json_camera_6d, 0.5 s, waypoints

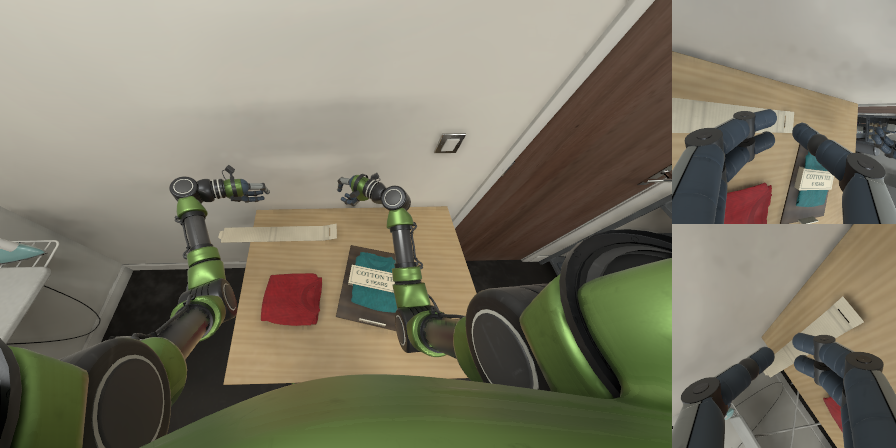R 27 -113 851, -49 4 87, 58 76 29, 17, tips 0 -18 146, 12 16 147, -12 16 147. L -267 -112 841, 52 1 85, 81 -32 -49, 15, tips 0 16 146, 12 -15 146, -12 -15 146. Base. Camera 966, 0 -52 -85
{"right": {"position": [0.027, -0.113, 0.851], "rotation": [0.650, -0.650, 0.393, 0.583, 0.759, 0.290], "gripper": 0.017, "thumb": [0.000, -0.018, 0.146], "index": [0.012, 0.016, 0.147], "middle": [-0.012, 0.016, 0.147]}, "left": {"position": [-0.267, -0.112, 0.841], "rotation": [-0.264, -0.948, 0.178, 0.810, -0.318, -0.492], "gripper": 0.015, "thumb": [0.000, 0.016, 0.146], "index": [0.012, -0.015, 0.146], "middle": [-0.012, -0.015, 0.146]}, "base": [0.000, 0.000, 0.000]}

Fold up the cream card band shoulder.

{"right": {"position": [0.026, -0.045, 0.963], "rotation": [0.651, -0.650, 0.392, 0.583, 0.759, 0.292], "gripper": 0.017, "thumb": [0.000, -0.018, 0.146], "index": [0.012, 0.016, 0.147], "middle": [-0.012, 0.016, 0.147]}, "left": {"position": [-0.267, -0.043, 0.953], "rotation": [-0.265, -0.948, 0.177, 0.810, -0.318, -0.493], "gripper": 0.014, "thumb": [0.000, 0.016, 0.145], "index": [0.012, -0.015, 0.146], "middle": [-0.012, -0.015, 0.146]}, "base": [0.000, 0.000, 0.000]}
